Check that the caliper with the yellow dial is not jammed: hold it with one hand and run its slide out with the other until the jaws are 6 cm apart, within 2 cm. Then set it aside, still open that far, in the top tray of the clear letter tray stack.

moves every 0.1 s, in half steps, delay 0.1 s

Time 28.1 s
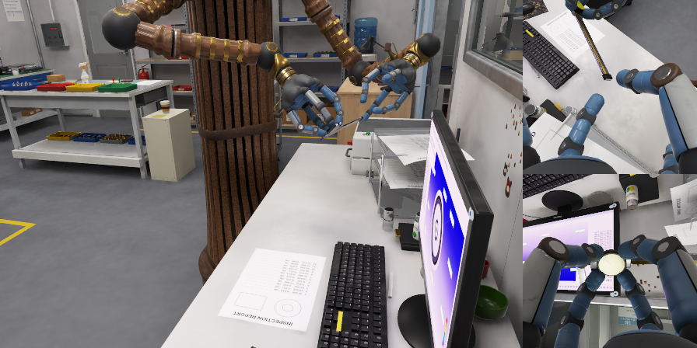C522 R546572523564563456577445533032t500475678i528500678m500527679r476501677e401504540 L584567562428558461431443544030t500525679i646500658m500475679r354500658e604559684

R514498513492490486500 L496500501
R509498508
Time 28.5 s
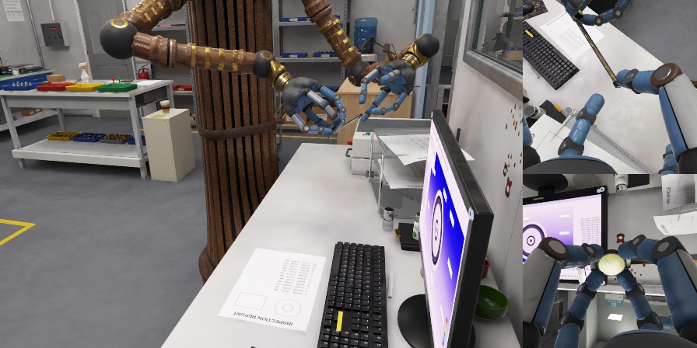C522 R549572524569557456572442539032t500475678i528500678m500527679r476501677e399508543 L583567561428558461431443544030t500525679i646500658m500475679r354500658e604559683

L499500502
hold
L492504500
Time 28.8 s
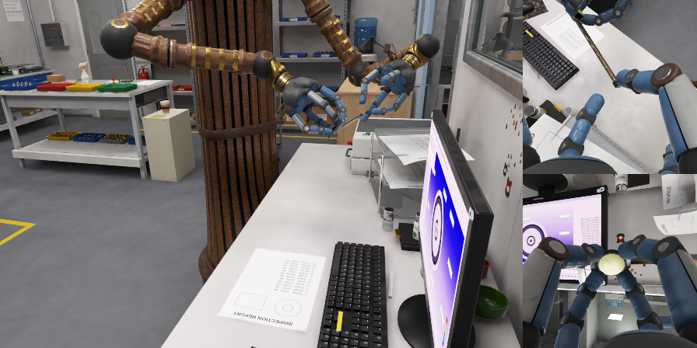C522 R549572524569557456572442539032t500475678i528500678m500527679r476501677e399508543 L584567561428557461431443544030t500525679i646500658m500475679r354500658e604559683

L482510497
L473518493
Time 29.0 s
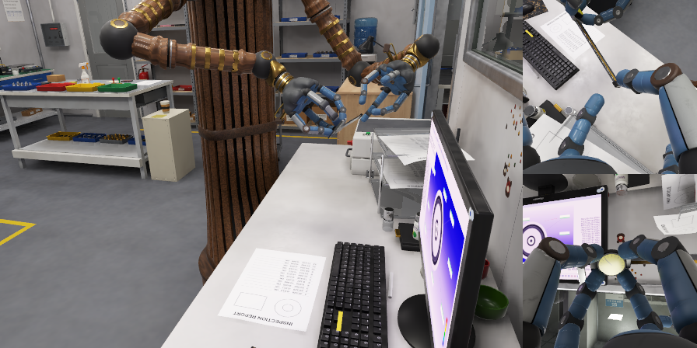C522 R549572524569557456572442538032t500475678i528500678m500527679r476501677e399508543 L583567561428557461431443544030t500525679i646500658m500475679r354500658e603559683

L467522489
L469522486
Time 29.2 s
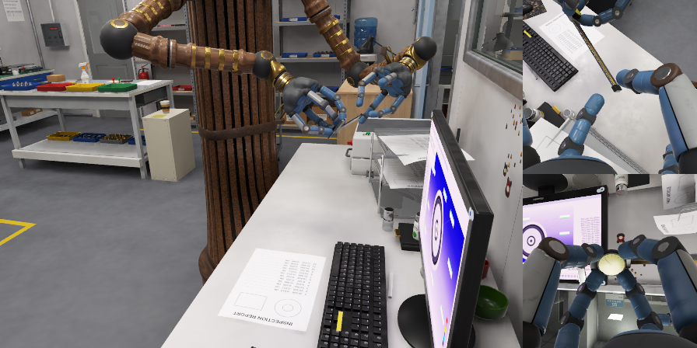C522 R549572524569557456572442538032t500475678i528500678m500527679r476501677e399508543 L580569560428557461431443544030t500525679i646500658m500475679r354500658e601560683

L474518489498498501500
L482512495
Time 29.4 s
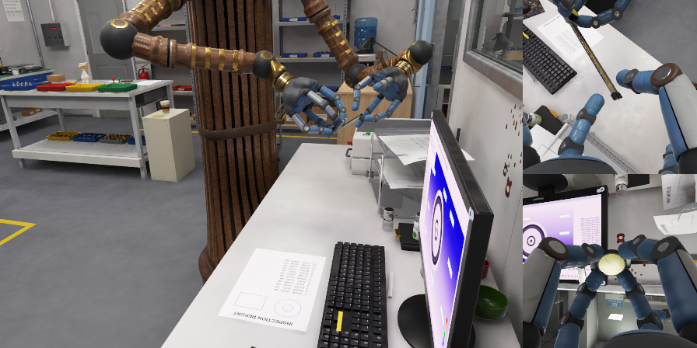C522 R549572524569557456572442538032t500475678i528500678m500527679r476501677e399508543 L576573558428557461431443544030t500525679i646500658m500475679r354500658e598562682

R499498502 L489506497
hold
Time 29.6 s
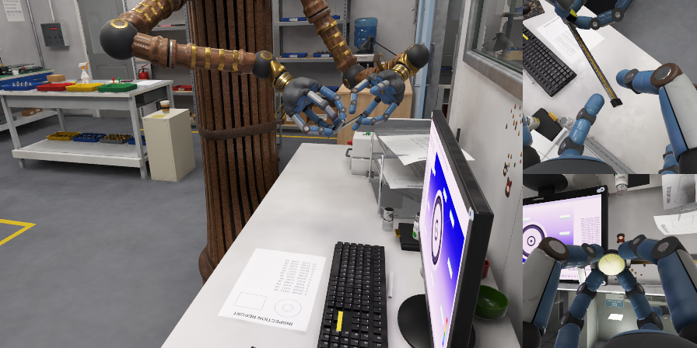C522 R549572524569557456572442538032t500475678i528500678m500527679r476501677e399508543 L575574557428557460431443544030t500525679i646500658m500475679r354500658e597563682

hold
hold
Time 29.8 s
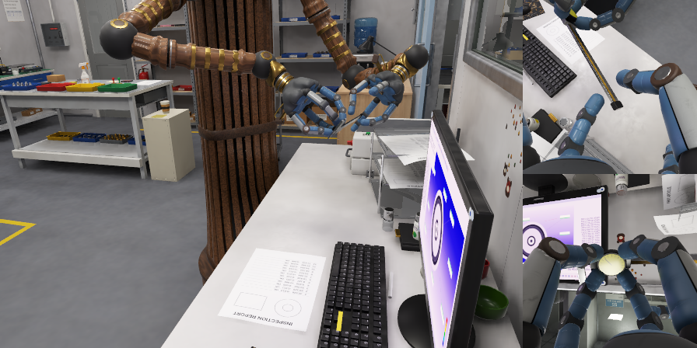C522 R549572524569557456572442538032t500475678i528500678m500527679r476501677e399508543 L574574557428557460431443544030t500525679i646500658m500475679r354500658e597563682

Rt501527483i461502475
Lt500497500m500502500
Lt500495500m500504500
Lt500495500m500504500
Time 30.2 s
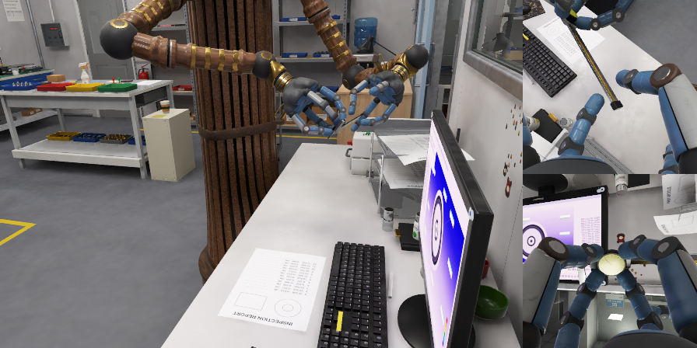C522 R549572524569557456572442538032t500476678i528500678m500528679r476501677e399508543 L574574557428557460431443544027t500523679i646500658m500476679r354500658e597563682

Lt500495500m500505500
Rt501527484r533498479 Lt500495500m500505500
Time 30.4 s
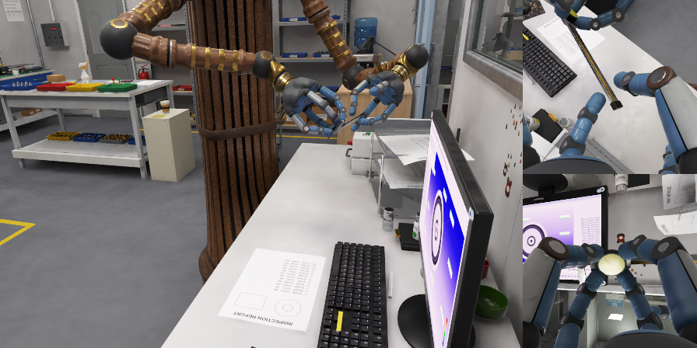C522 R549572524569557456572442538032t500476678i528500678m500528679r476501677e399508543 L574574557428557460431443544021t500520679i646500658m500479679r354500658e597563682

Lt500495500m500505500
Lt500495500m500505500
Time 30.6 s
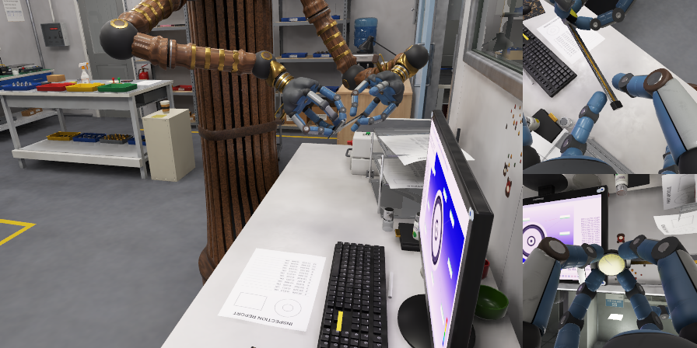C522 R549572524569557456572442538032t500475678i528500678m500527679r476501677e399508543 L574574557428557460431443544014t500516679i646500658m500482679r354500658e597563682

Lt500495500m500505500
Lt500495500m500505500
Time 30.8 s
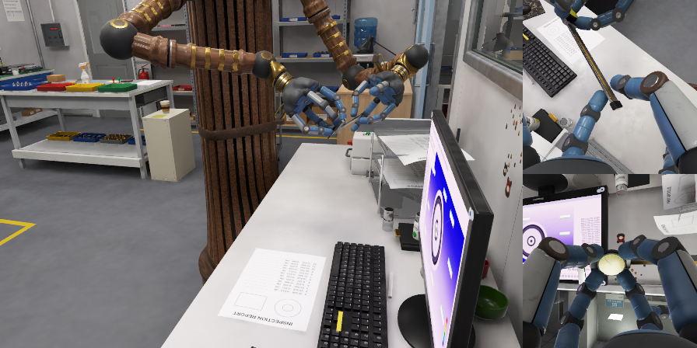C522 R549572524569557456572442538032t500475678i528500678m500527679r476501677e399508543 L574574557428557460431443544010t500514679i646500658m500484679r354500658e597563682

Lt500495500m500506500
Lt500495500m500506500
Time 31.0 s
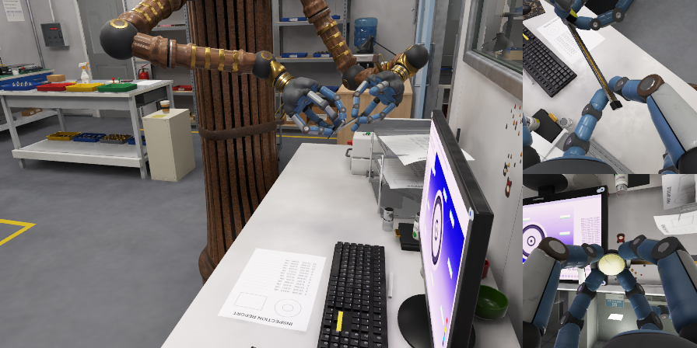C522 R549572524569557456572442538032t500475678i528500678m500527679r476501677e399508543 L574574557428557460431443544004t500511679i646500658m500487679r354500658e597563682

Lt500496500m500506500
Lt500491494i497500502m500515490r503500502
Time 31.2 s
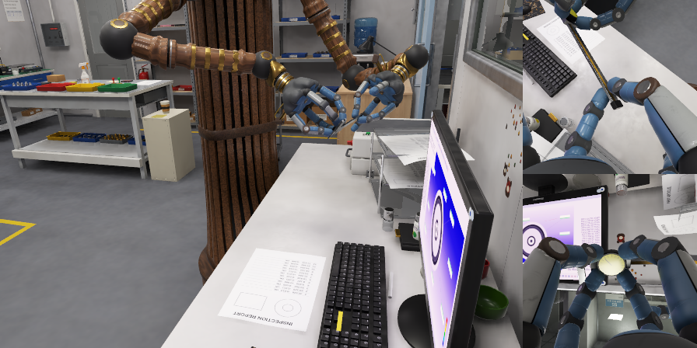C522 R548572524569557456572442538032t500475678i528500678m500527679r476501677e399508543 L574574557428557460431443544001t500509680i646500658m500489680r354500658e597563682

Lt500481486i493500506m500529478r507500506
Lt500473478i492500506m500539466r508500506
